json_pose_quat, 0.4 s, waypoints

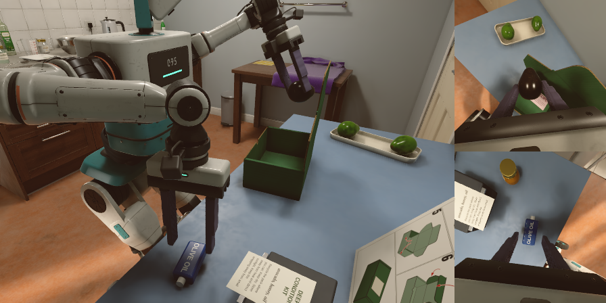R 414 -376 58, 2 -9 -100, -99 -14 0, 63. L 500 136 225, 47 -1 -88, 70 -61 38, 63. Base. Camera 611 -674 438, -34 81 -48, 92 39 1
{"right": {"position": [0.414, -0.376, 0.058], "rotation": [0.028, 0.755, -0.655, 0.035], "gripper": 0.063}, "left": {"position": [0.500, 0.136, 0.225], "rotation": [0.111, 0.871, 0.428, 0.215], "gripper": 0.063}, "base": [0.000, 0.000, 0.000]}

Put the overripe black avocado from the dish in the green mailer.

{"right": {"position": [0.414, -0.376, 0.057], "rotation": [0.028, 0.754, -0.655, 0.035]}, "left": {"position": [0.505, 0.069, 0.131], "rotation": [0.148, 0.900, 0.346, 0.221], "gripper": 0.062}}
